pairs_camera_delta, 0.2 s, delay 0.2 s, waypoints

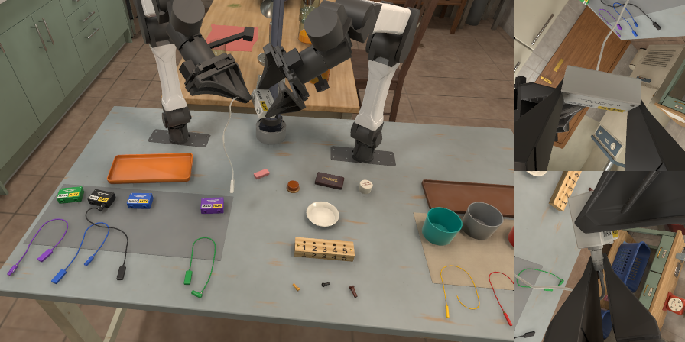R -24 -156 767, 54 84 5, 47 -25 -85, 9. L 19 -146 778, -85 43 31, 31 88 -36, 59. Camera 755, 0 -73 -69

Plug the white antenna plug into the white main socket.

R: position x=+2 y=-1 z=+1 rotation rx=+2.1 ry=-0.7 rz=+1.0 grip=-9 | L: position x=+1 y=-1 z=+1 rotation rx=+0.6 ry=-0.3 rz=-0.4 grip=-10
